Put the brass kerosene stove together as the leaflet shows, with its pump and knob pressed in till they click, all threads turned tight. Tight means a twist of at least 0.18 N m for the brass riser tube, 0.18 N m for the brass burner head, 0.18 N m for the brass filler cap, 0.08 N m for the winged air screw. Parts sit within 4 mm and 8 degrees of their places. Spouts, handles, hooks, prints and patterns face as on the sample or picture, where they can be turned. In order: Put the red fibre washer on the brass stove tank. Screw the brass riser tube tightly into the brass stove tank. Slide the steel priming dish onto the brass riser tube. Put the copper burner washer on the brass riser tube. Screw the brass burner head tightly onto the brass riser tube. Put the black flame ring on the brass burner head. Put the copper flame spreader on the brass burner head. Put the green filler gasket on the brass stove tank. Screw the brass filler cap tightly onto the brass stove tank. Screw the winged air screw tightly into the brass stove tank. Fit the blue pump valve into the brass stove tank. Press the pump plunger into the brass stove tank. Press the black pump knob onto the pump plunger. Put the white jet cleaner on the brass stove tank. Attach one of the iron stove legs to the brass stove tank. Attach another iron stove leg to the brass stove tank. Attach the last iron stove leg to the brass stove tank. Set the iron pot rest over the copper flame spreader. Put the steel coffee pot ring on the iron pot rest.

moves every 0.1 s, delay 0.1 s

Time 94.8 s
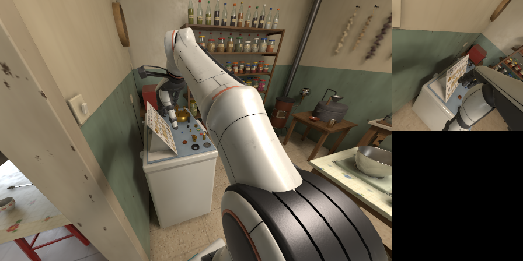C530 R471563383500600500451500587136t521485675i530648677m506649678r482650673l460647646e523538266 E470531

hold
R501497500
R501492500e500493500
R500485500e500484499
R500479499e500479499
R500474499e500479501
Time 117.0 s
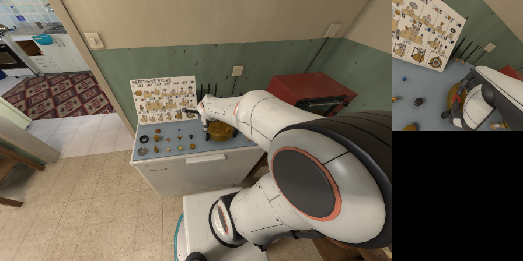C549 R524647385499600499525501597010t524543655i525586657m509563591r486559582l469559574e536531263 E492550

R543490519501498499500
R538492517501498499500
R529499513
R520506508501499500500
R510509503
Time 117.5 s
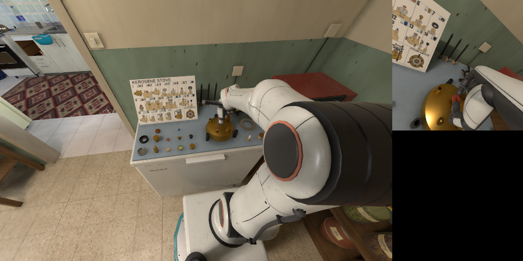C549 R542645393499600500522501598010t524543655i525586657m509563591r486559582l469559574e536531269 E492550

R504509501
R500506500
R500502499
hold
hold
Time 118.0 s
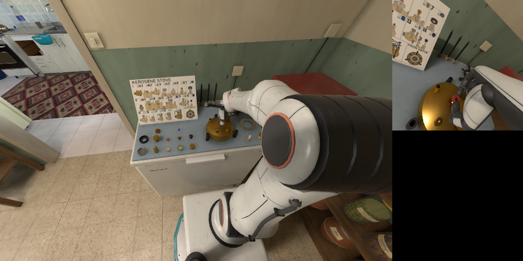C549 R543648393499600500522500598010t524543655i525586657m509563591r486559582l469559574e536531271 E492550

hold
R500500499
R500501498
R501502498
R501504498
R500505499
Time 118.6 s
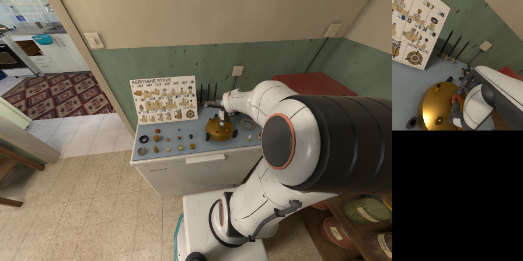C549 R543649393499600500522500598010t524543655i525586657m509563591r486559582l469559574e536531271 E492550

R500505499
R500505499
R501506499
R500506500
R500505500
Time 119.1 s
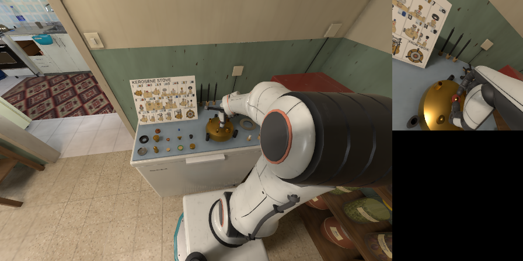C549 R543653393499600500522500598010t524543655i525586657m509563591r486559582l469559574e536531273 E492550

R500503499
R501501499
R501499500
hold
hold
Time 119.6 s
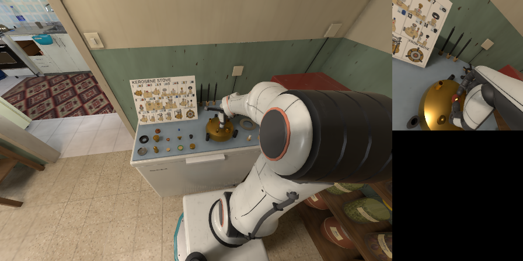C549 R543653393499600500522500598010t524544655i525586657m509563591r486559582l469559574e536531273 E492550

R500500499
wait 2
Rt500502499i500498499
Rt500501500i500499500
Rt500499500i500501500
R501499499t500498500i500502500
Rt500497500i500503500
Rt500495500i499506500m500499503r500499503l500499502
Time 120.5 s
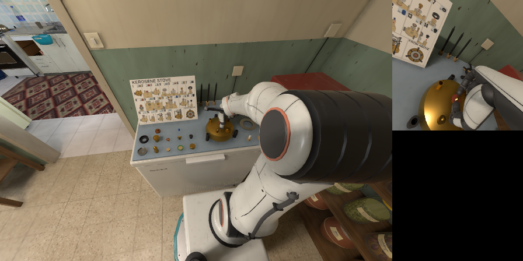C549 R543653393499600500522500598012t524542655i525587657m509563591r486559582l469559574e536531273 E492550

Rt499491500i498511500m500499508r500497504l500500504
Rt500493500m500501507r500498508l500500505
Rm500500508l500500504
Rm500500506r500500506l501497505
Rm500500507r500501505l501498505
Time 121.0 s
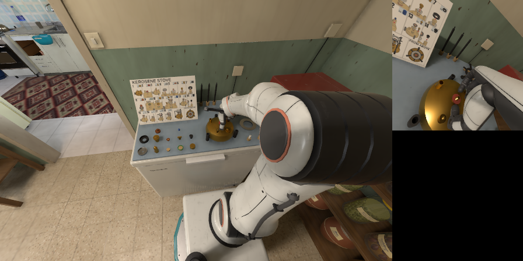C549 R543653392500600501522499598025t524534655i523599657m509562599r486556589l469558580e536531273 E492550

Rm500501508r500500504l501498504
Rm500502509r500501504
Rm500502507r500502504
R500497500
R499489499m500501502
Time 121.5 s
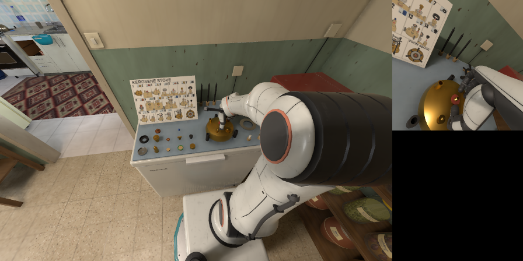C549 R543652393500600501521499598026t524534655i523599657m509562610r486557595l470555584e536531272 E492550

R493481497499498501500
R482477493499493500500m500499498r500499498
R472479489500488500500m500499497
R465483486500484500500m500499497
R463486485499483500500m500499497
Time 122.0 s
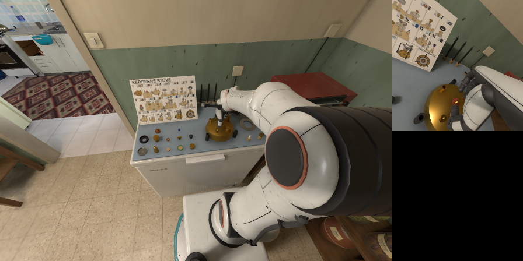C549 R534643389500600501509499600026t524534655i523599657m509562609r486557594l470555584e536531262 E492550

R465487486499484501500m500500497
R469488488499486502500
R474490490499488501500
R481492492500491501500
R487495494500494501500
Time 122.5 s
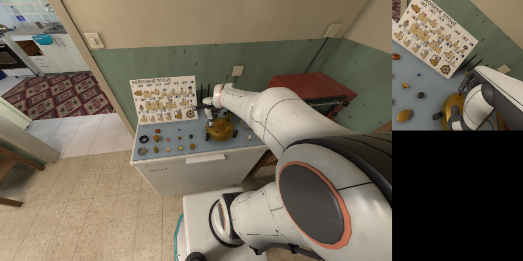C549 R518636383502600500483500599026t524534655i523599657m509562606r486557594l470555584e537531256 E492550

R493497497499497501500
hold
hold
R500500499500500501500
R500500499
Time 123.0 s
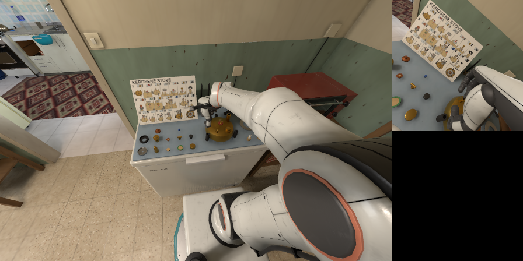C549 R515635382501600500479500598026t524534655i523599657m509562606r486557594l470555584e537531256 E492550

hold
Rt500500501i500501502
Rt500494509i500510512m499501513
Rt499477520i501528521m498515544
Rt500461520i506541518m499556567
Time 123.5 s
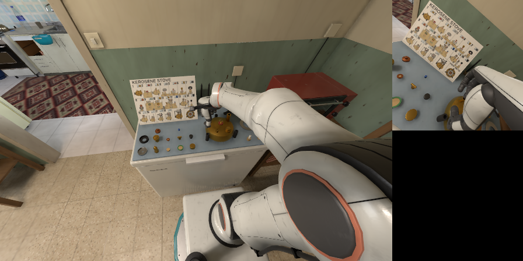C549 R515636382500600500479500598040t524526665i523611670m508563622r486557594l470555584e537531256 E492550

Rt499459510i509536507m501574557
Rt498474501i504519499m501565527
Ri505507498m502539504
Rt499496499m501518499
hold
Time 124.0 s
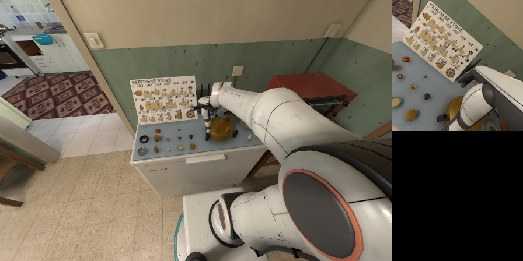C549 R515636382500600500479500598136t522486676i532648677m509646678r486557594l470555584e537531256 E492550

hold
R500499499t500502501i501499501m500499500
R497495498500499500500t500511501i500490501m500493500
R493492497500498500500t500516501i500485501m500487500
R487493494500496500500t500513501m500487500
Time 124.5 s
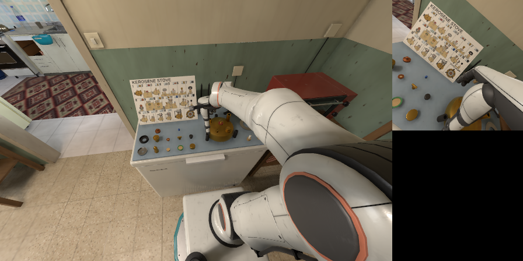C549 R513634382501600500478500597127t521493676i533638679m509642678r486557594l470555584e537531255 E492550

R481499492500493500500i500491499m500487500
R476504490500490500500i500489500m500488500
R472506488500488501500i500487500m500488500
R469507487500487501500t500500497i500487500m500488500
R467508487500487501500t500507499i500488500m500488500
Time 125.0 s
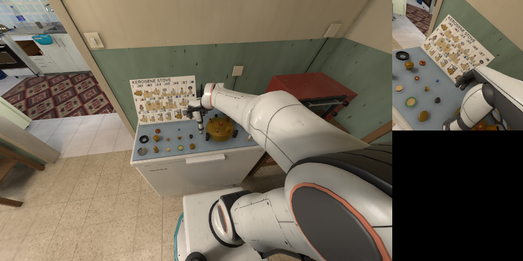C549 R500635376501600500460500592100t522501677i533620678m509622678r486557594l470555584e538531254 E492550

R466509486499487501500t500510500i500488500m500488500
R467509486499487501500t500513500i500488500m500488500
R467508486500487501500t500512500i500488500m500488500
R467508486500487502500t500511500i500489500m500488500
R467508486500487502500t500511500i500495500m500495500
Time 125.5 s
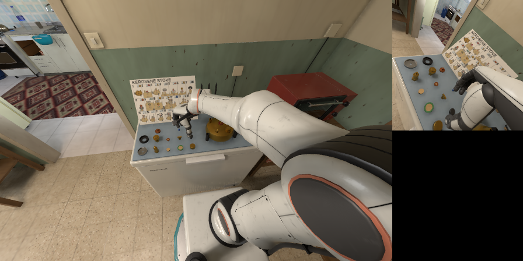C549 R481640369502600500439501579064t522518677i533602678m509603678r486557594l470555584e538531259 E492550

R467508486500487502500t500511500i500496500m500495500
R467508486500486501500t500511500
R467508486499486501500t500506500i501500500m500500501
R466507487499487502500i500498500m500497500r500500498l501500499
R466507487500487502500t500501500i501500500m500499500r500500499l501500500
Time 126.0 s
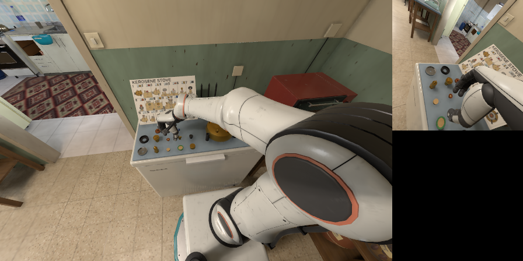C549 R463645362502600500421501561048t522530677i534598678m509599678r486557594l470555584e536531266 E492550

R468508487500487501500i500499500
R470507487500488502500t500506499i500498499m500498499r500501499l500500499
R473506488500489502500t500503500i500501500m500501500r500500501l500500501
R476506490499490501500i499500500m500499500
R481508493499493501500t500504499i500499500m500499499r500500498l500501498
